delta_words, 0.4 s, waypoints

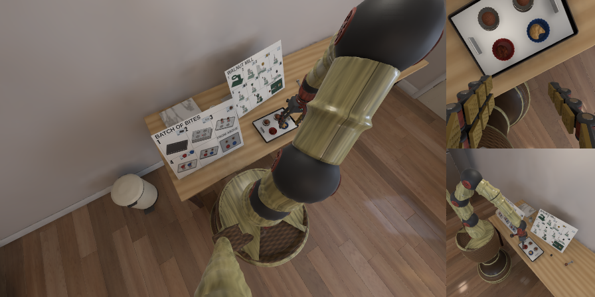R 337 754 481, 1 100 1, 100 -1 6, 74. Base. Camera 932, 0 91 41, 100 0 0

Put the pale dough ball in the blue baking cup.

R left 5 up 11 near 10 tipnear 1 open 17 B500500500
